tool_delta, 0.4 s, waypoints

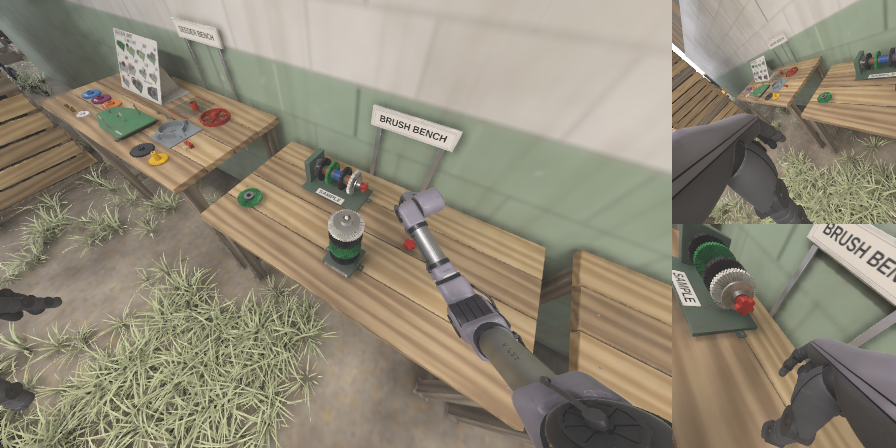R 265 693 540, 0 100 2, 9 -2 100, 40, tips 15 9 125, 24 84 125, 5 43 74, -11 40 66, -27 38 59. L -384 320 35, 0 100 0, 46 0 -89, 96, tips 15 12 123, 26 -105 124, 5 -106 125, -16 -106 122, -40 -102 103. Base. Head -27 55. Camera 782, 0 82 58, 100 0 0

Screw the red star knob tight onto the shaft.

R499496502500500500499t500501500i500499500m500500499r500501499l500500500 L499503501500500500500 B427520499
